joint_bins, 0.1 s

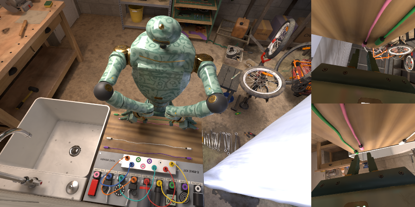R joints 108 6 -135 117 136 -119 56, 331 -217 45, 0 -79 -61, 100 0 0, 23. L joints 110 12 -139 123 129 -115 55, 327 260 44, 0 79 -61, -100 -1 -1, 23. Torso joints 318. Base. Camera 823 40 997, -55 -5 -83, -13 99 3

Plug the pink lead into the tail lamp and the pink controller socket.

127 128 128 127 127 128 127 54 127 128 128 128 128 128 128 54 128 128 128 128
